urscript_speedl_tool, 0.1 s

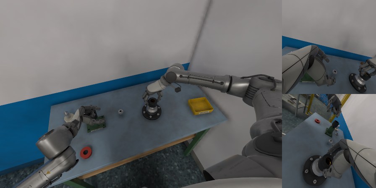R 72 626 503, 1 100 1, -99 1 -11, 47, tips 13 19 134, 26 82 136, 6 82 135, -11 46 60. L -199 547 356, 69 59 41, 51 1 -86, 37, tips 13 -14 134, 16 -88 135, 7 -47 80, -11 -43 71. Base. Head -20 48. Camera 738, 0 75 67, 100 0 0

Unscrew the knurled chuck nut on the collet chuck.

speedl(in_tool([0.002, 0.002, -0.005, -0.02, 0.02, -2.08]), a=5) # right
rq_move(178) # right
set_thumb([0.000, 0.000, 0.000]) # right
set_index([0.000, 0.000, 0.000]) # right
set_middle([0.000, 0.000, 0.000]) # right
set_ring([0.000, 0.000, 0.000]) # right
speedl(in_tool([0.000, 0.000, 0.000, 0.00, 0.00, 0.00]), a=5) # left
rq_move(164) # left
set_thumb([0.000, 0.000, 0.000]) # left
set_index([0.000, 0.000, 0.000]) # left
set_middle([0.000, 0.000, 0.000]) # left
set_ring([0.000, 0.000, 0.000]) # left
set_base([0.000, 0.000, 0.00])
set_head([0.00, 0.00])
